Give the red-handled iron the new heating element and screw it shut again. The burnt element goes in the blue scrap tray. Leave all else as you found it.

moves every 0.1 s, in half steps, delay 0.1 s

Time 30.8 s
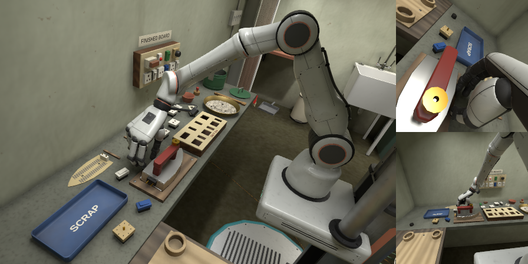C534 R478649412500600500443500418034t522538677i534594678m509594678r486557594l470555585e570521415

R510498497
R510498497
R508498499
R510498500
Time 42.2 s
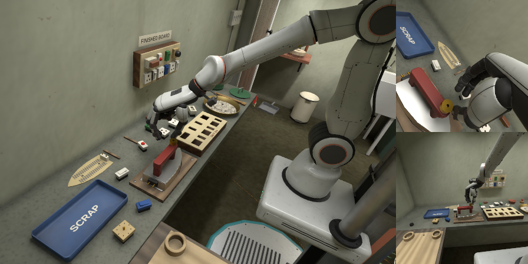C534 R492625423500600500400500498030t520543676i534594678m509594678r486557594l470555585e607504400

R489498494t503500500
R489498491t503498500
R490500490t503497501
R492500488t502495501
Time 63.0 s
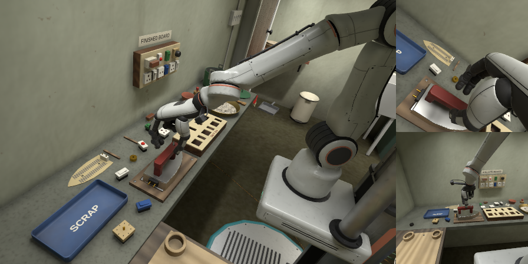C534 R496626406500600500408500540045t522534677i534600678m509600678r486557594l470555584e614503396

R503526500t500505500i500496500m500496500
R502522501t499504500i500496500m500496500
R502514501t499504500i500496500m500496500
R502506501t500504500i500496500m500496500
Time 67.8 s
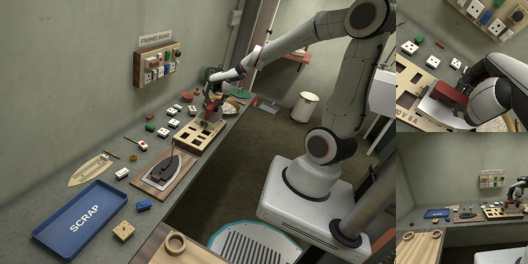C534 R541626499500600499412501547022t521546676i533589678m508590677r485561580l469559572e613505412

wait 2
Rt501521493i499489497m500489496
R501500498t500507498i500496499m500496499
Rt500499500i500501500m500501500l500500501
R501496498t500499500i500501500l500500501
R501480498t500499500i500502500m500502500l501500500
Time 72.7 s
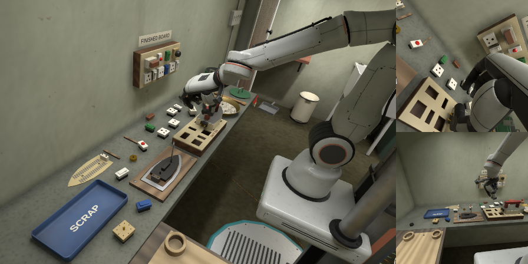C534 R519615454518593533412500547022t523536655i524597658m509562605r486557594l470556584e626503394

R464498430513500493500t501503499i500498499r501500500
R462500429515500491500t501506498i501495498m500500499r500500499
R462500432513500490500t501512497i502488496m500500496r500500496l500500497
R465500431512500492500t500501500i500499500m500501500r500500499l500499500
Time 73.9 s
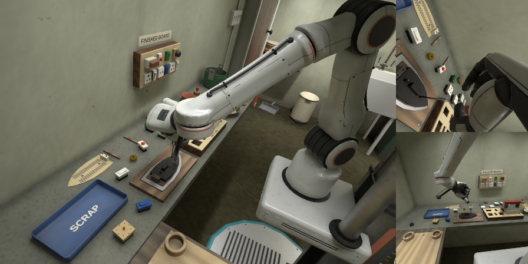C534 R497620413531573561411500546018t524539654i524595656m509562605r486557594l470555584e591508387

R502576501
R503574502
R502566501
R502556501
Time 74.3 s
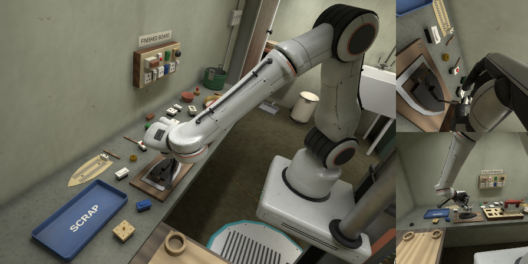C534 R497637412532573560411500546019t524539654i524595656m509562605r486557594l470555585e581513384

R502542501
R503532502
R502518501500500500500
R503506500
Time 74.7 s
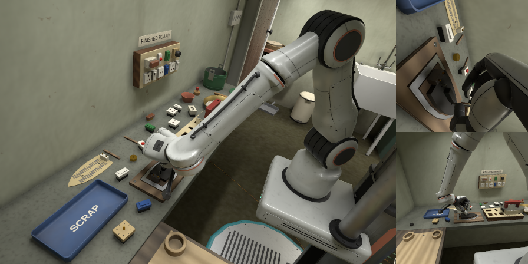C534 R497646412532573560411500546019t524539654i524595656m509562605r486557594l470555585e574517382

hold
R502498501
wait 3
R503496502
hold
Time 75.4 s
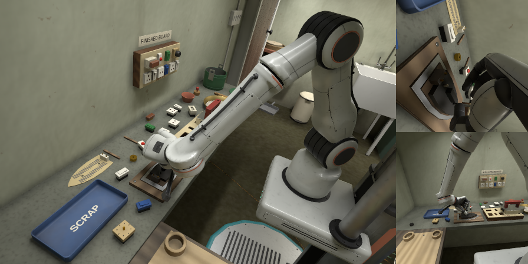C534 R497646412532573560411500546019t524539654i524595656m509562605r486557594l470555585e574518382

R503498502
hold
hold
R506510502500498500500t500505500i500495500
R510520503499496502500
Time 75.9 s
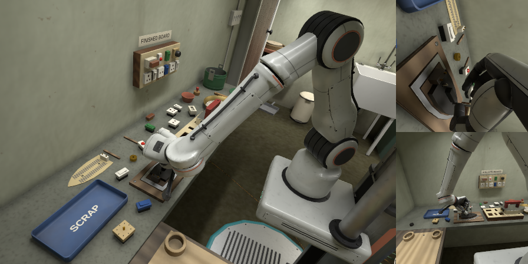C534 R497646412532573560411500546019t524539654i524595656m509562605r486557594l470555585e574517382

R510524503
R504520501t500502500i500495500
R502512501
Rt500501500i500495500
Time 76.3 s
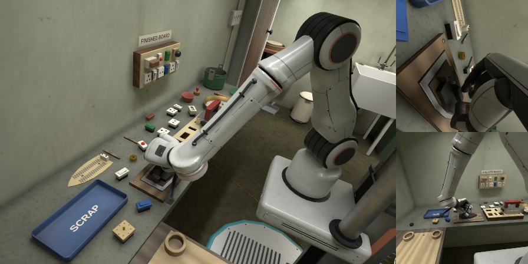C534 R498651413530574561411500545010t524544654i525589657m509562605r486557594l470555585e572519381

Rt500502500i501495500
Rt500503500i501495500
Rt500504500i501495500
Rt500504500i500500499
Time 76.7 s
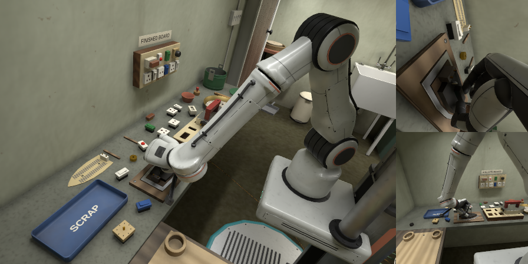C534 R498651413530574561410500545005t524546654i526584657m509562605r486557594l470555585e572519381

Rt500504500
Rt500504500
Rt500504500
Rt500504500
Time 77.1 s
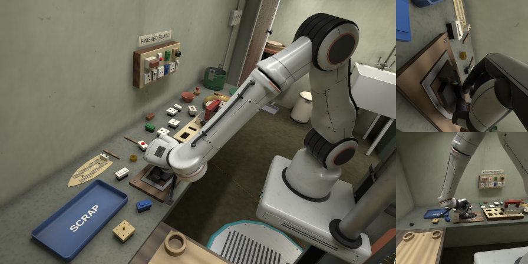C534 R498651413530574561411500545002t524551655i526585656m509562605r486557594l470555585e572519381

Rt501503498i501495498m500500499r500500499
Rt502513493i502486493m500500496r500501496l501501497
Rt503522487i504477487m500499495r500500496l501501496
Rt504524485i505476485m500500495r500500496
R501494498t504525485i505475485m500500495r500500496l501501496
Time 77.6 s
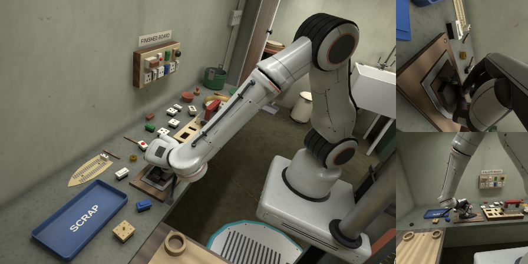C534 R498651413530574561411500545000t525553654i527583656m509562601r486557590l470556581e572519381

R501478498m500500496r500500496
R502454501m500500496r500501496l501501497
R502434501m500500496r500501496l500501497
R502426501500500500500
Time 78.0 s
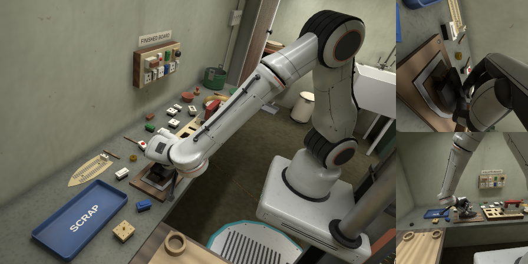C534 R498645413530573561410500544000t525553654i526583656m509562596r486558585l470557577e575517382

R501420498t503526485m500500496r499501496l500501497
R501418498
R503420500m500501497r499501497l500501497
R503424505
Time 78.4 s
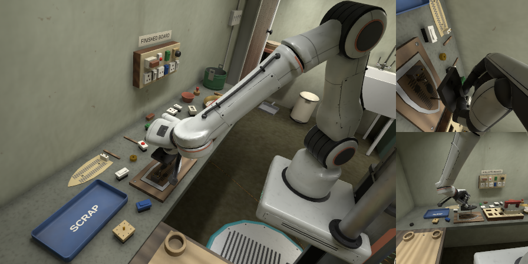C534 R498629413530573561410500544000t525553655i526583656m509562591r486558581l469558574e585511385

R509426520m500502498r500502498
R516438544
R525468571500502500500
R533498593
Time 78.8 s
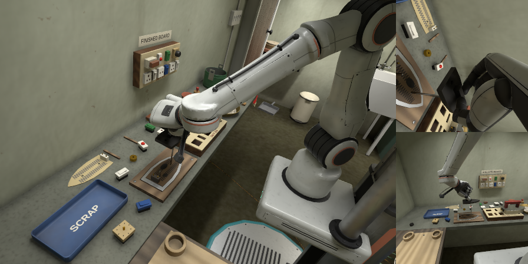C534 R500616419530574561410500544000t525553655i526583656m509564589r486560579l469559572e595507389

R539514605
R539514605
R538516604500502503500
R538520604
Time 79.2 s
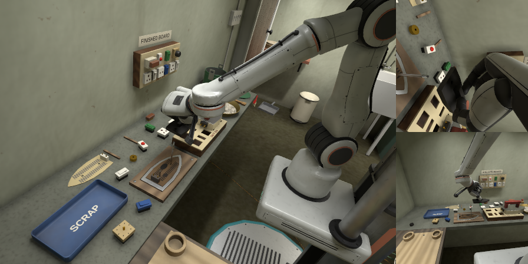C534 R508619442531574560411501545000t525553655i526583656m509564589r486560579l469559572e601505394

R535532594
R530544578502500501500
R520564552
R510578529
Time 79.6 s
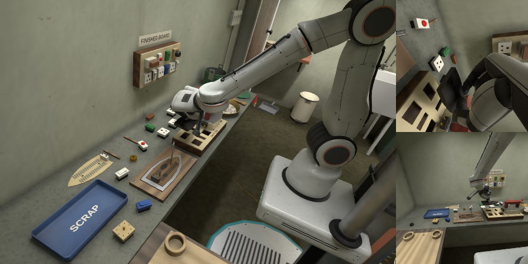C534 R514628461532574559411501547000t525553655i526583656m509564589r486560579l469559572e601505398

R505578509
R503568500
R500546497
R500524497
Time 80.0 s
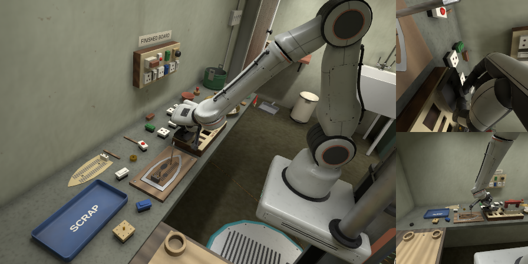C534 R515644463532574560411500546000t525553655i526583656m509564589r486560579l469559572e588509402

R501508498
hold
hold
R503502500t502519489i504480488r500501500
Rt500507497i501493497
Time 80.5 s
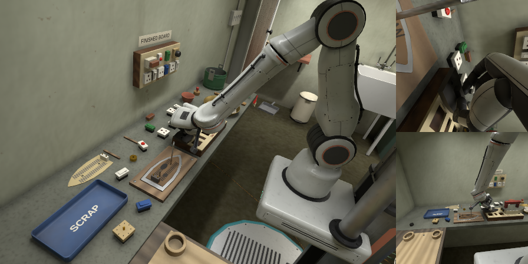C534 R515646463531574560411500546000t525553654i525583657m509564589r486560579l469559572e585511402

R503500500t500499500i499500500r500499500
R503496500t500498500i497502500r500499500
R503478500t500498500i499502500
R503456500t500498500i499502500
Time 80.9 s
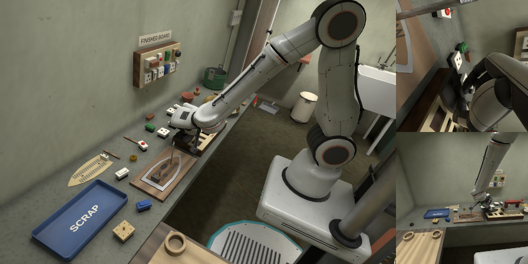C534 R515646463531574560411500546001t525552655i526584657m509564589r486560580l469559572e585510402

R501432496499500502500t500494500i499505500m500499502r500500502l500499502
R497416488496500502500t500488501i499510500m500499508r500497504l501496504
R489408468489500504500t499484500i499514499m500499508r500498508l501498507
R481416447484500508500m500500509l501499505
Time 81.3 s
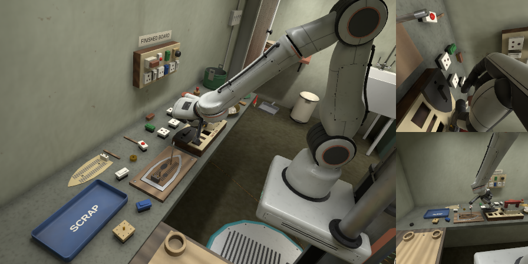C534 R514630461530575559411499546014t525543655i524592657m509563594r486558583l469556575e601505399

R472440426478502511500i499505500m500499508r500500504l501500503
R466464414474502513500m500499507r500500503l500500502
R462478409472500513500t500499500r500500503l500500502
R464482407472500513500l500500502
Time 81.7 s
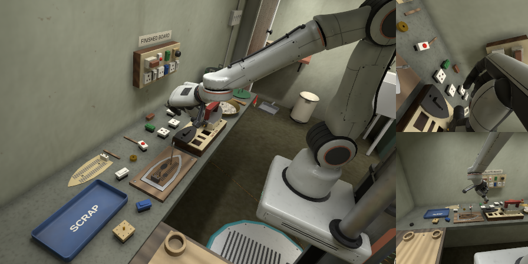C534 R508620446524585547411499546026t524534654i523600656m509562603r486557588l470556580e609504397

R463484405470500515500m500500501r500500503l501500502
R463484405469500516500r500500503l501500502
R464486407470500515500l500500503
R464488407469498514500l500500502
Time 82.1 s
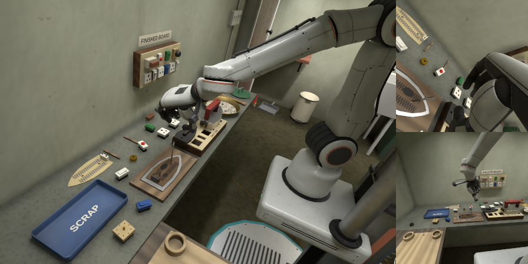C534 R500617425514595529411499546027t524533654i523600657m509562605r486557592l470556582e613503395

R462488406468498515500
R464492410470500515500
R471524424474500513500
R478558441480500509500
